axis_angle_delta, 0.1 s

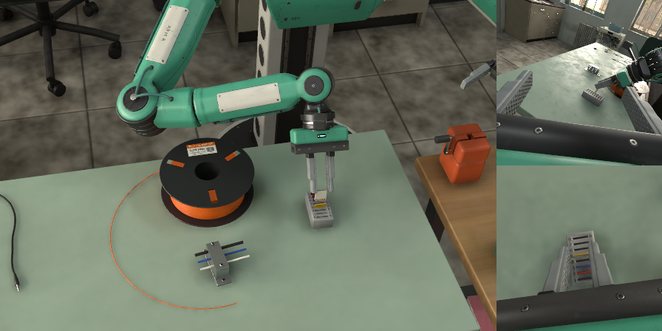R 595 -134 81, 63 -5 -78, -7 -100 0, 23. L 574 202 240, 44 -90 -7, -89 -44 13, 110. Camera 1578 -533 1252, -66 16 -73, 21 98 3

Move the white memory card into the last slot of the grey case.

right position: 1.3 -0.1 0.6; gripper: 0.0
left position: 0.0 0.0 0.0; rotation: 0.55 -0.84 0.03 0.1
